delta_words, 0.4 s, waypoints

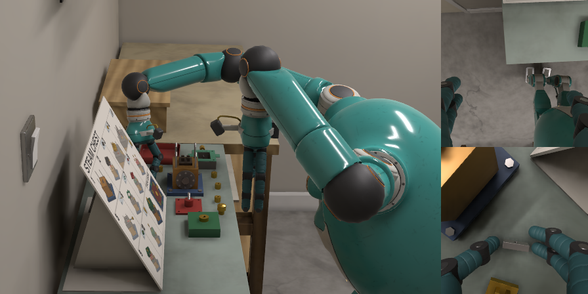R -164 773 1741, 12 97 -21, -67 -8 -74, 37, tips 0 -27 145, 12 25 146, -12 29 146. L 84 572 1262, 0 100 1, 4 -1 100, 126, tips 0 75 145, 12 -74 147, -12 -74 147. Camera 792, 2 36 93, 100 -4 0

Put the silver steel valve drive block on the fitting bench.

R right 1 up 3 tipaway 0 open 11t500492501i500503500m500501500 L right 0 tipaway 0
